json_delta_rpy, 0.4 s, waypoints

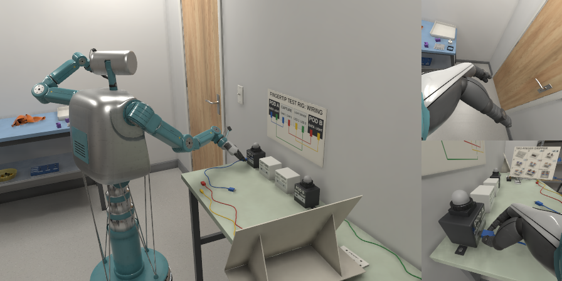R 630 -318 42, 60 -30 -75, -45 -89 0, 6, tips 17 33 124, 15 61 125, 7 46 62. L 281 458 484, 72 -46 -52, -33 -88 33, 96, tips 15 12 123, 21 -106 124, 4 -106 125. Base. Camera -715 -1604 849, 61 71 -35, 75 -66 -4

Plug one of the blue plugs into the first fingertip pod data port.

{"right": {"position": {"x": 4.9, "y": -1.3, "z": 0.4}, "rotation": {"roll": 0.0, "pitch": 0.0, "yaw": 0.1}, "grip": 0.00, "thumb": {"thumb_x": 0.6, "thumb_y": 14.1, "thumb_z": -4.1}, "index": {"index_x": 3.0, "index_y": -15.9, "index_z": -5.0}, "middle": {"middle_x": 0.0, "middle_y": 0.0, "middle_z": 0.1}}, "left": {"position": {"x": -0.2, "y": -0.1, "z": 0.1}}, "base": {"forward": -0.1, "left": -0.2, "turn_left": 0.0}}
